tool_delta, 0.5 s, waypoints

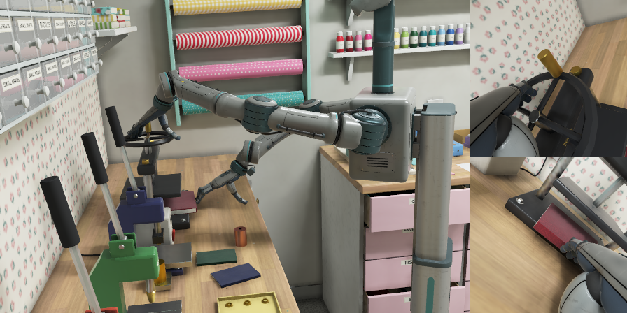R -88 642 1640, -7 100 0, -99 -7 -8, 93, tips 14 -37 105, 21 131 99, 4 132 102, -12 133 99, -32 124 77. L -283 387 1617, 8 100 3, 88 -5 -48, 93, tips 14 36 105, 21 -130 99, 4 -132 103, -12 -132 99, -32 -124 76. Camera 1515, -2 27 96, 100 6 0

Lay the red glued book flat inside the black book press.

R501562508495500500500t500500499i500500500m500500500r500499500l500500500 L498501500500500499500t500500499i500500500m500500500r497503503l500500500
